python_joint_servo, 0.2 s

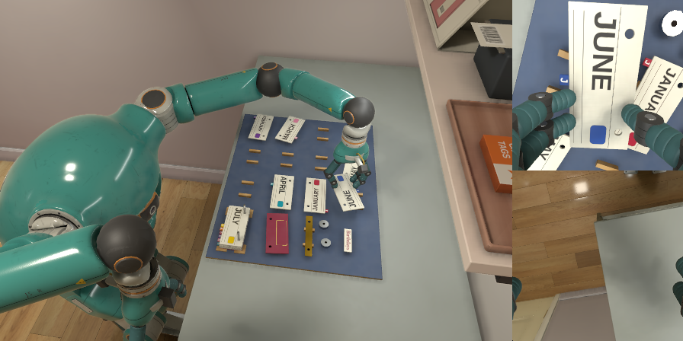R joints 46 134 9 106 137 -99 -59, 371 -346 1073, 0 0 -100, 0 100 0, 126, tips 0 -75 146, 12 74 147, -12 74 147. L joints 118 62 -69 73 -85 99 -115, 624 237 903, 1 0 -100, -89 -45 -1, 38, tips 0 29 146, 12 -26 147, -12 -26 147. Torso joints 337. Base. Camera 615 -610 1754, -19 68 -70, 96 27 0
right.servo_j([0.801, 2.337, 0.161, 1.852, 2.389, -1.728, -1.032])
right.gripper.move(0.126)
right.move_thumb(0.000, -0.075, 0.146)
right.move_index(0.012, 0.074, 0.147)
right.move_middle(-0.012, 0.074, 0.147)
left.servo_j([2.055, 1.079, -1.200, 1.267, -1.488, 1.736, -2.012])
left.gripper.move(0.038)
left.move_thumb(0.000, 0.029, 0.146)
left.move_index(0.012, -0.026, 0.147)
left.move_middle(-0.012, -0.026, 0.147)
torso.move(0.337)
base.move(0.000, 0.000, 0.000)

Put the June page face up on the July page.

right.servo_j([0.803, 2.338, 0.157, 1.853, 2.389, -1.727, -1.033])
left.servo_j([2.137, 1.129, -1.308, 1.440, -1.383, 1.690, -1.470])
left.gripper.move(0.023)
left.move_thumb(0.000, 0.014, 0.141)
left.move_index(0.012, -0.015, 0.144)
left.move_middle(-0.012, -0.015, 0.144)
